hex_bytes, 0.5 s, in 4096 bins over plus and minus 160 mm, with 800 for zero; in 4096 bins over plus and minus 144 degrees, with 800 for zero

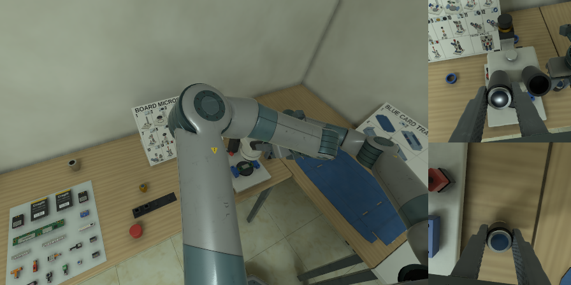R 363 872 656, 0 100 0, 90 1 44, 37. L 231 591 487, -29 77 57, 89 0 45, 36. Base. Camera 909, 6 77 64, 100 -8 0

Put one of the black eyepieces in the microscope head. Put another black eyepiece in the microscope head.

800800800800800800CA87F97FE80B7FE8057FE9B0800800800
